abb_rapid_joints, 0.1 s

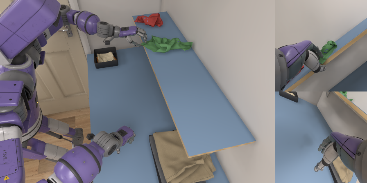R joints 97 83 -93 122 81 -38 -5, 414 -257 922, 0 0 -100, 72 70 0, 48, tips 9 -4 124, 22 59 126, 4 58 125, -13 59 121. L joints 110 67 -91 115 15 -38 76, 618 217 1108, 63 -11 -77, -75 18 -64, 30, tips 15 -24 124, 21 -70 125, 4 -70 125, -13 -70 121. Torso joints 452. Base. Camera 416 -625 1700, 13 64 -76, 97 -23 -3
T_ROB_R: MoveAbsJ [97.3,83.3,-93.0,122.3,81.2,-37.7,-5.5], vmax, fine, tool0;
T_ROB_R: g_MoveTo 47.8;
T_ROB_R: Set_thumb [9.1,-3.9,124.2];
T_ROB_R: Set_index [21.7,59.4,125.7];
T_ROB_R: Set_middle [4.0,58.4,125.2];
T_ROB_R: Set_ring [-12.7,59.3,121.3];
T_ROB_L: MoveAbsJ [110.0,66.9,-90.6,115.4,14.7,-38.0,75.8], vmax, fine, tool0;
T_ROB_L: g_MoveTo 30.1;
T_ROB_L: Set_thumb [14.6,-24.5,124.0];
T_ROB_L: Set_index [21.5,-69.6,124.9];
T_ROB_L: Set_middle [3.9,-69.6,125.1];
T_ROB_L: Set_ring [-12.9,-69.6,121.3];
Set_torso [451.6];
Set_base [0.0,0.0,0.0];

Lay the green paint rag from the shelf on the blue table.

T_ROB_R: g_MoveTo 47.5;
T_ROB_R: Set_thumb [9.3,-3.0,124.2];
T_ROB_R: Set_index [21.7,59.6,125.8];
T_ROB_R: Set_middle [4.0,58.4,124.9];
T_ROB_R: Set_ring [-12.7,59.7,121.3];
T_ROB_L: MoveAbsJ [104.8,67.4,-88.0,115.3,4.7,-35.8,82.2], vmax, fine, tool0;
T_ROB_L: g_MoveTo 30.5;
T_ROB_L: Set_thumb [14.7,-24.4,124.6];
T_ROB_L: Set_index [21.5,-70.1,125.3];
T_ROB_L: Set_middle [4.0,-69.8,125.8];
Set_base [-0.1,-0.2,0.0];
